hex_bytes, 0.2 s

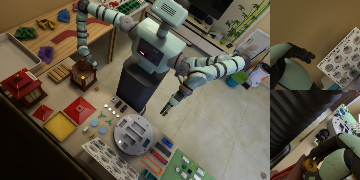R -101 1127 826, 1 100 0, 85 0 -53, 17, tips 11 23 104, 21 53 106, 5 53 105. L 320 679 324, -1 100 0, 60 1 80, 81, tips 13 10 103, 18 -89 104, 3 -90 105. Base. Camera 1320, 19 85 50, 98 -22 0

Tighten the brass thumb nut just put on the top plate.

7F58077FF80A7EDCC4F8E810803805800800800800800800800800800800800800000800800800800800800800800800800800800
